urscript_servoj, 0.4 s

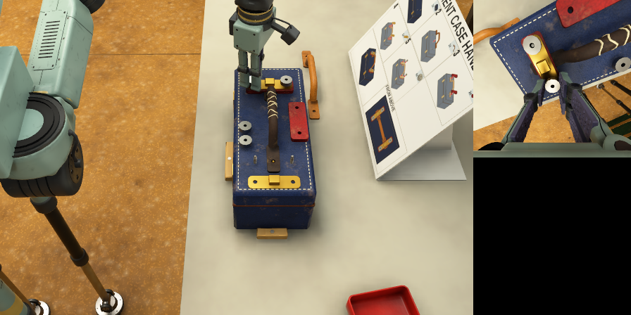R joints -87 110 72 105 65 101 6, 609 221 964, 0 0 -100, -50 -87 0, 23. Torso joints 577. Base. Camera 521 -524 1639, 4 62 -78, 100 -8 -1
servoj([-1.5243, 1.9205, 1.2597, 1.8407, 1.1402, 1.7584, 0.1061])
rq_move(207)
set_torso([0.577])
set_base([0.000, 0.000, 0.0000])

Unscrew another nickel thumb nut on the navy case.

servoj([-1.5293, 1.9318, 1.2649, 1.8409, 1.1312, 1.7484, -0.3201])
rq_move(175)
set_torso([0.576])
set_base([0.000, 0.000, 0.0001])
